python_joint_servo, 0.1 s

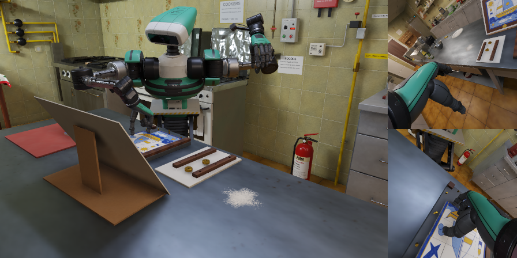R joints 96 44 -87 94 116 -89 -84, 456 -131 45, 10 -11 -99, -69 71 -15, 44, tips 14 7 124, 15 88 126, 7 43 73, -10 40 64, -22 39 58. L joints 102 99 -46 125 96 -88 29, 379 366 307, 16 0 -99, -99 0 -16, 96, tips 15 12 123, 21 -106 124, 4 -106 125, -13 -107 122, -28 -104 102. Torso joints 217. Base. Camera 1627 68 468, -94 2 -34, 3 100 -1
right.servo_j([1.681, 0.772, -1.510, 1.642, 2.032, -1.554, -1.463])
right.gripper.move(0.044)
right.move_thumb(0.014, 0.007, 0.124)
right.move_index(0.015, 0.088, 0.126)
right.move_middle(0.007, 0.043, 0.073)
right.move_ring(-0.010, 0.040, 0.064)
right.move_little(-0.022, 0.039, 0.058)
left.servo_j([1.780, 1.725, -0.795, 2.190, 1.670, -1.537, 0.507])
left.gripper.move(0.096)
left.move_thumb(0.015, 0.012, 0.123)
left.move_index(0.021, -0.106, 0.124)
left.move_middle(0.004, -0.106, 0.125)
left.move_ring(-0.013, -0.107, 0.122)
left.move_little(-0.028, -0.104, 0.102)
torso.move(0.217)
base.move(0.000, 0.000, 0.000)

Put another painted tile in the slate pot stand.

right.servo_j([1.683, 0.771, -1.508, 1.645, 2.031, -1.556, -1.457])
right.gripper.move(0.043)
right.move_thumb(0.014, 0.006, 0.124)
right.move_index(0.015, 0.087, 0.126)
right.move_middle(0.006, 0.043, 0.074)
right.move_ring(-0.010, 0.040, 0.066)
right.move_little(-0.021, 0.040, 0.059)
left.servo_j([1.780, 1.724, -0.795, 2.189, 1.669, -1.538, 0.508])
